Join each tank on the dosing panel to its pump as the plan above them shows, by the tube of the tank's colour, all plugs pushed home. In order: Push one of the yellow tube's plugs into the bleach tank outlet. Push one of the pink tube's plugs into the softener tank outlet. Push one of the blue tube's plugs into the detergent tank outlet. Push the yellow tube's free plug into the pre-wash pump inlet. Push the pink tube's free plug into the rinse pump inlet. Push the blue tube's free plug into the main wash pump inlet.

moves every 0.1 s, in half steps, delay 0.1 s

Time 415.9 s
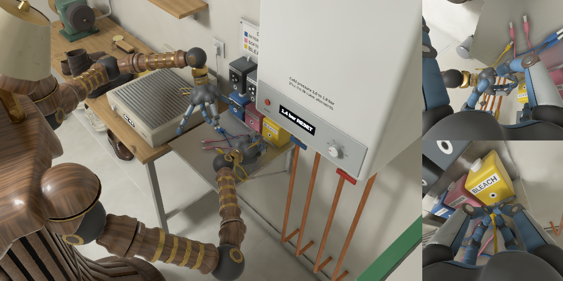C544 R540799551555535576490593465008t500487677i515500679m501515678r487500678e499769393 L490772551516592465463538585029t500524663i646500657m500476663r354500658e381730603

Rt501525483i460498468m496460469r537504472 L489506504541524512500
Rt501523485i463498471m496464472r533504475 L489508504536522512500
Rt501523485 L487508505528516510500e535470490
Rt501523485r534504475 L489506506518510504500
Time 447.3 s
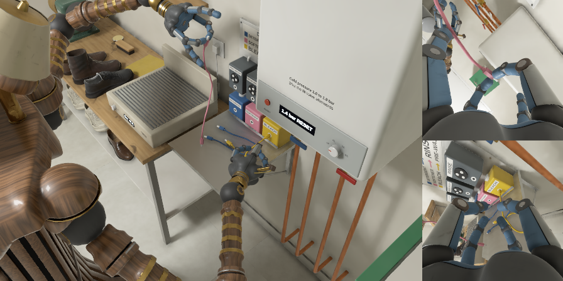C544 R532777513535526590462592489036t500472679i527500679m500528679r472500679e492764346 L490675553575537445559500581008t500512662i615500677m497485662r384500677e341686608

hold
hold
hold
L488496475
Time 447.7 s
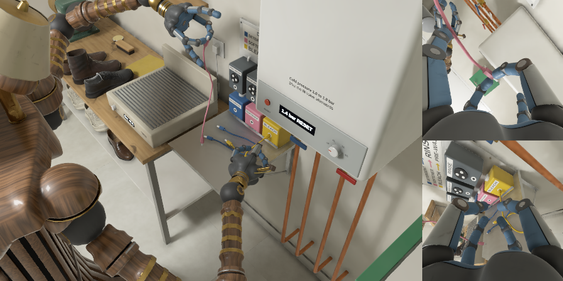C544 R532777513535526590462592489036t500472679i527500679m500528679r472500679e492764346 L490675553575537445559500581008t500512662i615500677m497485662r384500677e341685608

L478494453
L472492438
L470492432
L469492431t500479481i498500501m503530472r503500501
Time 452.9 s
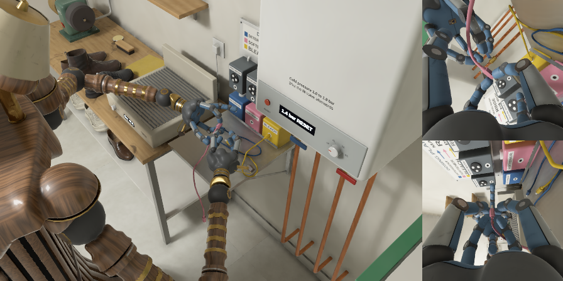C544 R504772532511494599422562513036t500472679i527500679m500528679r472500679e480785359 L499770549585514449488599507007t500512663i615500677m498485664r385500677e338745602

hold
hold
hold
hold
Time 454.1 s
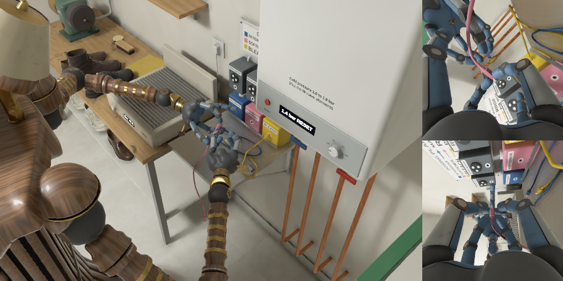C544 R504772532511494599422562512036t500472679i527500679m500528679r472500679e480785359 L499770549585514449488599507007t500512663i615500677m498485664r385500677e338745602

hold
hold
hold
hold
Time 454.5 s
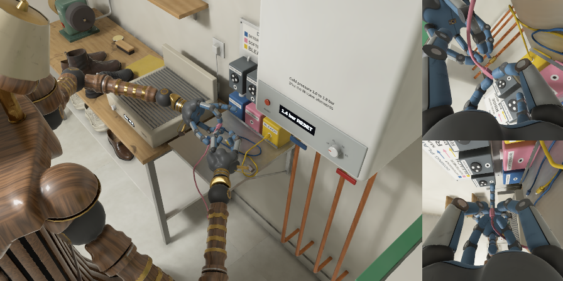C544 R504772532511494599422562512036t500472679i527500679m500528679r472500679e480785359 L499770549585514449488599507007t500512663i615500677m498485664r385500677e338745602

hold
hold
hold
hold
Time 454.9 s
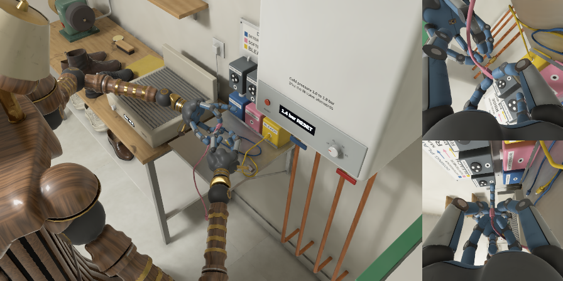C544 R504772532511494599422562512036t500472679i527500679m500528679r472500679e480785359 L499770549585514449488599507007t500512663i615500677m498485664r385500677e338745602

hold
hold
hold
hold
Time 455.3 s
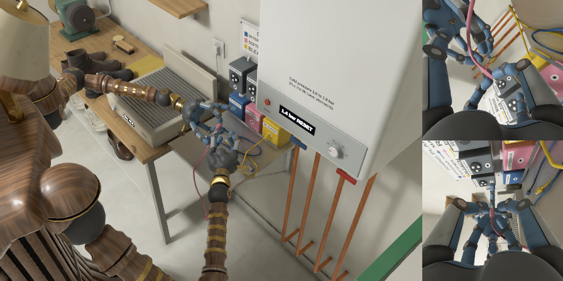C544 R504772532511494599422562512036t500472679i527500679m500528679r472500679e480785359 L499770549585514449488599507007t500512663i615500677m498485664r385500677e338745602

Lm501519484r499500500
hold
hold
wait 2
R493494516
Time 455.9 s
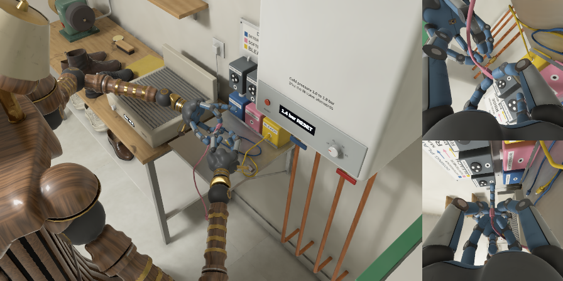C544 R504772532511494599422562512036t500472679i527500679m500528679r472500679e480785359 L499770549585514449488599507007t500512663i615500677m498485664r384500677e338745602

R485492535503498501500
R480492543
R477492540e493524545
R471492530e485526538
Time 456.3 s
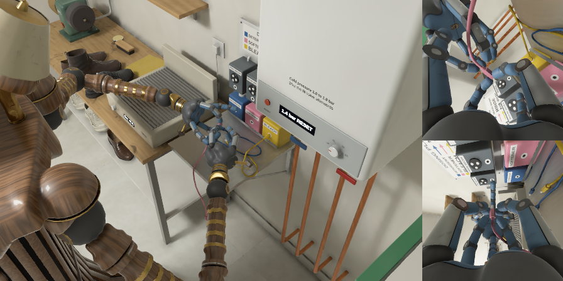C544 R501771538510493599422561512036t500472679i527500679m500528679r472500679e480787365 L499770549585514449488599507007t500512663i615500677m498485664r384500677e338745602

R471492518e481524528 L498496496
R482494508e486514517
Re495506507 Lt500487490m500521482
Lr501500500
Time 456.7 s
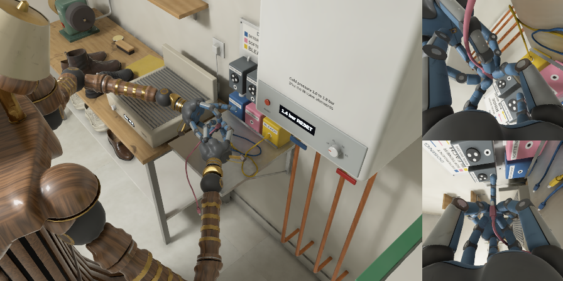C544 R496770544510493599422561512035t500472679i527500679m500527679r472500679e477792371 L499770549585514449488599507007t500512663i615500677m498485664r384500677e338745602

Rt500503500i498500500m500498500r503500500 Lt500488491m500520484
Rt500505500i496500500m500496500r505500500 Lt500487490m500521482
Rt500505500m500496500r505500500 Lt500488491m500520484
Rt500505500i495500500m500495500r506500500
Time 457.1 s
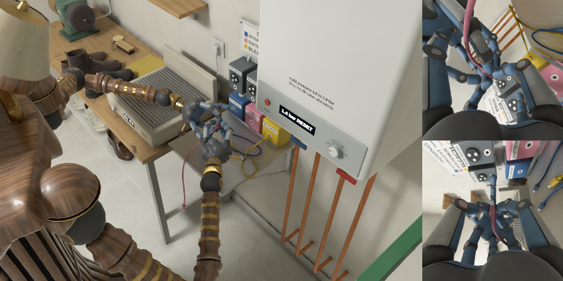C544 R496770544510493599422561512031t500475679i526500679m500526679r474500679e477792371 L499770549585514449488599507007t500512664i615500677m498485664r385500677e338745602

Rt500505500i495500500m500495500r506500500 Lr499500500
Rt500505500i495500500m500495500r506500500
Rt500505500i495500500m500495500r506500500
Rt500505500i495500500m500495500r506500500
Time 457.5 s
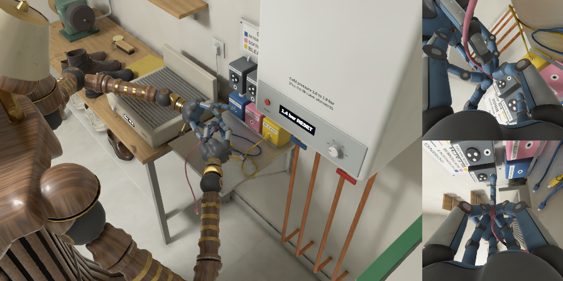C544 R496770544510493599422561512020t500481679i520500679m500521679r481500679e477792371 L499770549585514449488599507007t500512664i615500677m498485664r384500677e338745602

Rt500505500i494500500m500495500r502500499
Rt500500499i493499499m500499499
Ri492499499 Lt501486488m501523479
Ri491499498 Lt501484486m501527475
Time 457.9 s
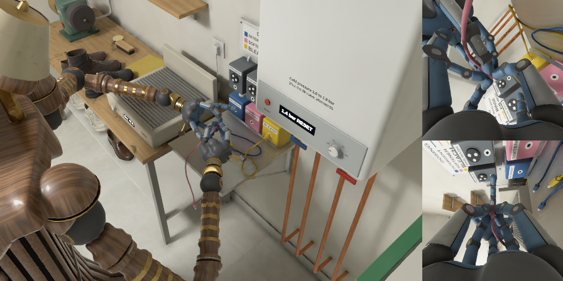C544 R497770543510493599422561512015t500484680i518501681m500518680r482500680e477792371 L499770549585514449488599507007t500512663i615500677m498485664r384500677e338745602

Ri490500498 Lt501482483m501530471
Ri489500497 Lt501480481m501532467
Ri487500499 Lt501478479m501535463
Rt500506497i481500492m500491495r512500494 Lt501477478m501536461
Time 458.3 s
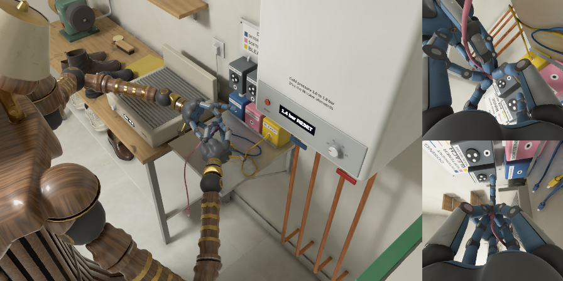C544 R497770543511494599422561512015t500483679i515500683m500518679r481500680e477792371 L499770549585514449488599507007t500511663i615500677m498485664r384500677e337745602

Rt500520488i464500473m500471482r532501479
Rt500530478i449499451m500457465r548501461
R496494500502498499500t500532475i445499445m500454460r552501455
Ri447500447
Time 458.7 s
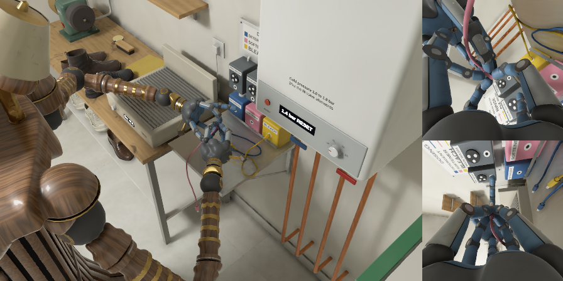C544 R497770543511494599422561512008t500487677i512500682m501515677r482498680e476792371 L499770549585514449488599507007t500511663i615500677m498485664r384500677e337745602

Ri448500448
hold
hold
hold
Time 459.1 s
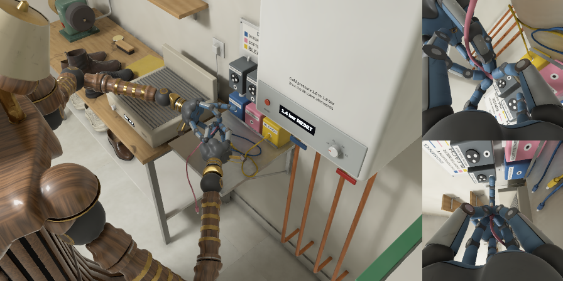C544 R497770543511494599422562512007t500488676i511500681m501515677r482499679e477792371 L499770549585514449488599507007t500512663i615500677m498485663r384500677e337745602

hold
hold
hold
hold
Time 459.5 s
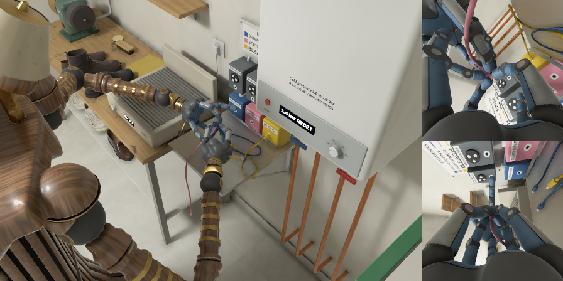C544 R497770543511494599422562512007t500488676i511500681m501514677r482499679e477792371 L499770549585514449488599507007t500512663i615500677m498485663r384500677e337745602

hold
hold
hold
hold
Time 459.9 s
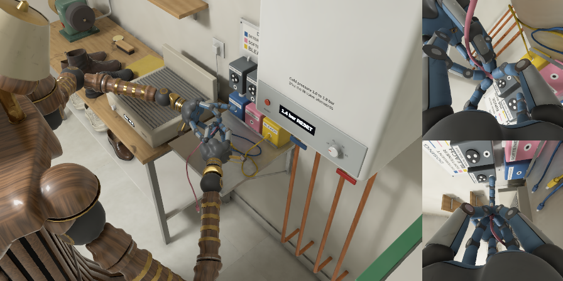C544 R497770543511494599422562512007t500488676i511500681m502514677r482499679e477792371 L499770549585514449488599508007t500512664i615500677m498485663r384500677e337745602

hold
R493494499
hold
hold
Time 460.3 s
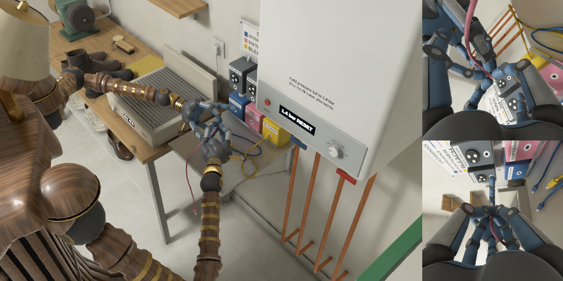C544 R497770543511494599422562512007t500487676i511500681m502514677r482499679e477792371 L499770549585514449488599508007t500512664i615500677m498485663r384500677e337745602

hold
hold
Lt501476477m500535463
hold
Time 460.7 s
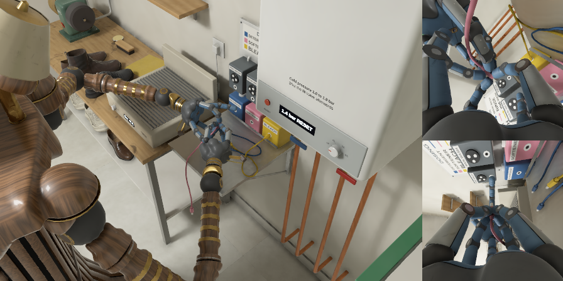C544 R497770543511494599422562512007t500487676i511499681m502514677r482499679e477792371 L499770549585514449488599508007t500512664i615500677m498485663r384500677e337745602

hold
hold
hold
hold
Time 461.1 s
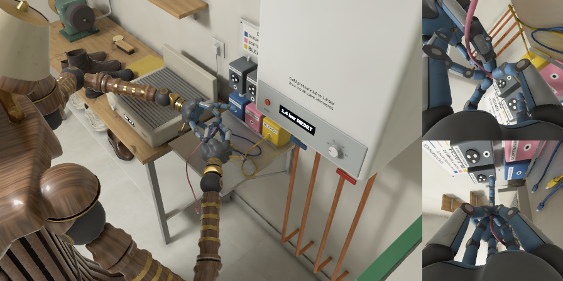C544 R497770543511494599422562512007t500488676i511499681m502514677r482499679e477792371 L499770549585514449488599508007t500512664i615500677m498485663r384500677e337745602

hold
hold
Lt501476476
hold
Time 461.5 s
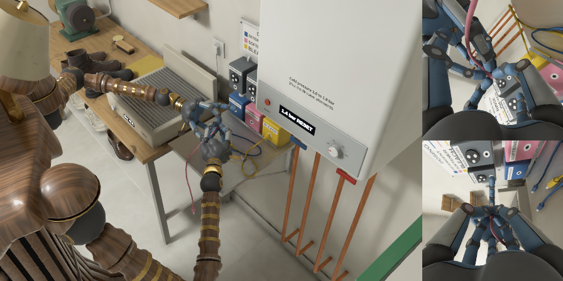C544 R497770543511494599422562512007t500488676i511499681m502514677r482499679e477792371 L499770549585514449488599508007t500512664i615500677m498485663r384500677e337745602

hold
hold
hold
hold
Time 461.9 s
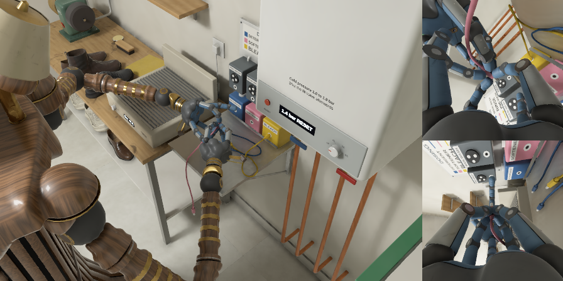C544 R497770543511494599422561512007t500488676i511499681m502514677r482499679e477792371 L499770549585514449488599508007t500512664i615500677m498485663r384500677e337745602

hold
Lt501475475m500535464
hold
hold
